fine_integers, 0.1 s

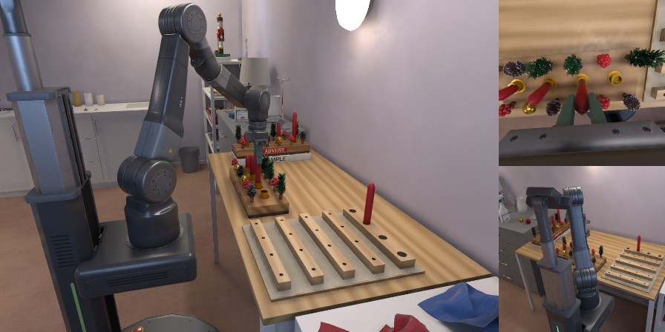R 440 261 165, 0 0 -100, 1 -100 0, 22. Base. Camera 163 -826 550, 20 92 -35, 97 -22 -1
44031,26124,16455,31410,94,-29,2159,0,0,0

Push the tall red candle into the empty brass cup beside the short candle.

44021,26102,15786,31431,93,-29,1981,-3,9,-1
